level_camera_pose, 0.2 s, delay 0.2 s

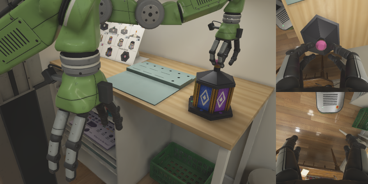R -88 276 319, 0 100 0, 45 0 89, 126, tips 18 -74 147, 18 74 147, -18 74 147, -18 -74 147. L 335 281 799, 0 100 1, 82 0 57, 38, tips 18 27 146, 18 -27 147, -18 -26 146, -18 26 146. Base. Camera 501, 0 46 89, 100 -1 0
R478569330500600500545500589126t500500500i500500500m500500500r500500500 L584570450500600501582500557038t500500500i500500500m500500500r500500500 B500500500

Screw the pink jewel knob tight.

L585570453500600500504500600038t500501500i500499500
